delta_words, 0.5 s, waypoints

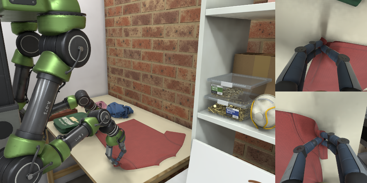R -99 556 817, 0 100 0, -86 0 -51, 0, tips 0 -5 145, 12 7 146, -12 5 146. L -259 566 1140, 0 100 0, 72 0 70, 0, tips 0 7 145, 12 -4 147, -12 -4 147. Base. Camera 587, 0 27 96, 100 0 0

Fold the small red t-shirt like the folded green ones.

R right 31 up 55 away 26 cw 1t500530479i500475486m500475486 L right 11 up 19 away 9 ccw 1t500469479i500526484m500524486 B500500500
